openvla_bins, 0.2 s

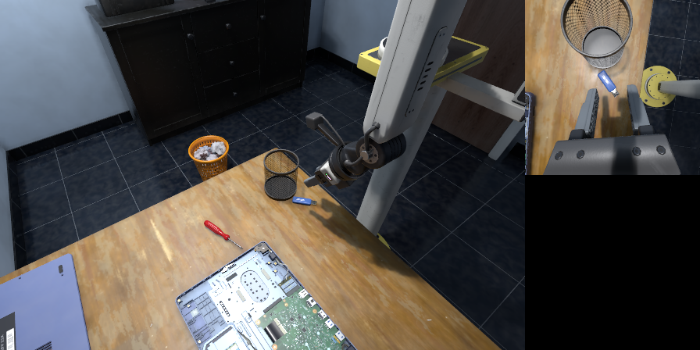R 115 2 618, -37 24 90, 67 -60 44, 34. Camera 551, -2 -69 -72

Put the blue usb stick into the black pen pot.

128 132 134 134 101 117 128
